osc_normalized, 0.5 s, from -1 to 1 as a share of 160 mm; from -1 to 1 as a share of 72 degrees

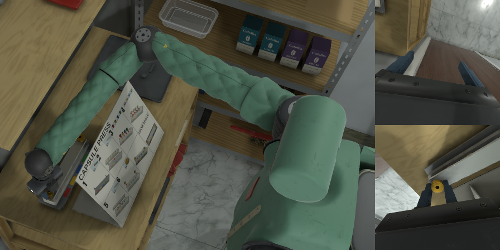R 788 -20 80, 0 0 -100, -37 -93 0, 28. L 888 233 208, 0 0 -100, 0 100 0, 110. Base. Camera 287 568 1635, 7 -54 -84, -96 -27 10

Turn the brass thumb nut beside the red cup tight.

[0.001, 0.002, -0.001, -0.001, -0.001, -0.827, 1.00, 0.000, 0.000, 0.000, 0.000, 0.000, 0.000, -1.00, 0.000, 0.000, 0.000]
